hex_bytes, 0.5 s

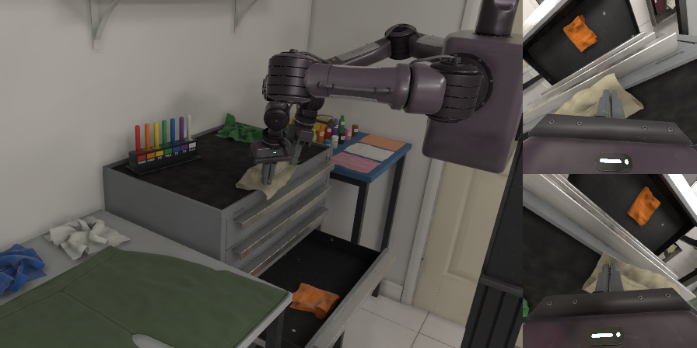R 140 549 1431, -17 99 -1, 16 2 -99, 2. L 52 549 1259, -6 99 16, -92 1 -38, 3. Base. Camera 1545, 3 39 92, 100 -7 0

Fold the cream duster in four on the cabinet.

83483B7E8800800800FFF8617B67E3800800800F87800800800
